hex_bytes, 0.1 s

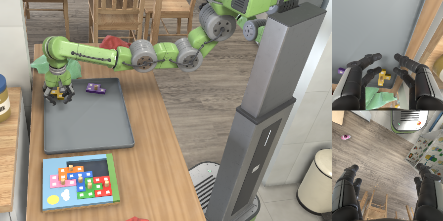R 388 934 1883, 0 100 0, -75 0 -66, 126, tips 18 -74 147, 18 74 147, -18 74 147, -18 -74 147. L -308 963 1194, -5 99 14, -93 0 -36, 27, tips 18 22 146, 18 -21 147, -18 -22 147, -18 22 146. Base. Camera 1051, 7 63 77, 99 -12 0

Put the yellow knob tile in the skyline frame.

8008008008008008000008008008008008008008008008008008008006D47C08397D77B474CC92800800800800800800800800800800800800800800800
